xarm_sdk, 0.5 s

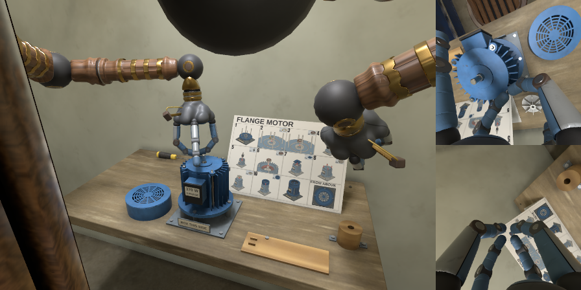R 579 -412 289, 78 -26 -57, 12 95 -27, 19, tips 0 -19 179, 19 0 178, 0 19 178, -20 0 178. L 581 58 192, -16 -11 -98, -45 89 -2, 3, tips 0 12 163, 140 0 163, 0 -11 163, -140 0 163. Base. Camera -138 -316 569, 85 35 -39, 37 -93 -2
right.set_servo_cartesian([579.0, -412.2, 288.6, -154.5, 50.7, -167.0])
right.set_gripper_position(83)
right.move_thumb(0.0, -19.3, 178.6)
right.move_index(19.2, -0.2, 178.4)
right.move_middle(0.2, 19.3, 178.3)
right.move_ring(-19.6, -0.5, 178.3)
left.set_servo_cartesian([581.0, 58.1, 192.1, -178.6, -11.2, -153.6])
left.set_gripper_position(14)
left.move_thumb(0.0, 11.6, 163.0)
left.move_index(139.8, 0.0, 162.7)
left.move_middle(0.1, -11.3, 162.7)
left.move_ring(-139.7, -0.1, 162.7)
base.move(0.0, 0.0, 0.0)

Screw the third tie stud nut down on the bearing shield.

right.set_servo_cartesian([579.5, -412.5, 288.2, -154.4, 50.7, -166.9])
right.move_thumb(0.0, -19.4, 178.6)
right.move_index(19.4, -0.2, 178.5)
right.move_middle(0.2, 19.3, 178.2)
right.move_ring(-19.9, -0.4, 178.4)
left.set_servo_cartesian([581.1, 57.8, 189.5, -178.3, -11.0, -155.3])
left.set_gripper_position(0)
left.move_thumb(0.0, 7.0, 160.2)
left.move_index(139.7, 0.0, 162.8)
left.move_middle(-0.1, -6.8, 159.4)
left.move_ring(-139.6, -0.1, 162.8)
base.move(0.2, 0.0, 0.0)
